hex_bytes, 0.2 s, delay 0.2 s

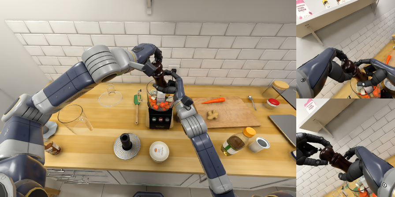R 53 322 425, -78 7 62, 56 -34 75, 57, tips 15 11 124, 23 83 126, 7 83 125, -10 40 66, -21 39 60. L 28 249 413, 40 81 43, -36 56 -74, 42, tips 16 -16 125, 24 -73 125, 7 -72 125, -10 -43 56, -22 -42 51. Base. Head 2 46. Camera 655, 0 72 69, 100 0 0

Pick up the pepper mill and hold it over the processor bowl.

800800800800800800C3F8017FD8028007D58018007F7802800800800800800800800800800800800800B89800800800800800800800800800800800800800800800800800800800800
